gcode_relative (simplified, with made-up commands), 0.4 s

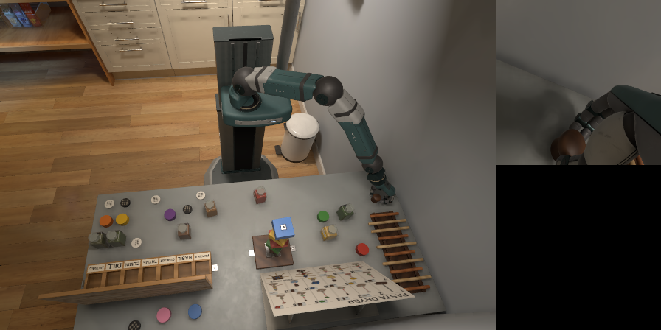R 484 555 30, 6 -3 -100, 55 84 0, 31, tips 15 22 124, 21 69 125, 4 68 125. Base. Camera 896 -115 1115, -50 9 -86, 11 99 3

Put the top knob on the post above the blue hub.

G91 G1 X0.0 Y0.2 Z5.7 A0.0 B0.0 C0.0 S15.8
M100 (thumb) -0.8 1.5 0.0
M100 (index) 0.1 -1.4 -0.6
M100 (middle) -0.1 -2.5 -0.2
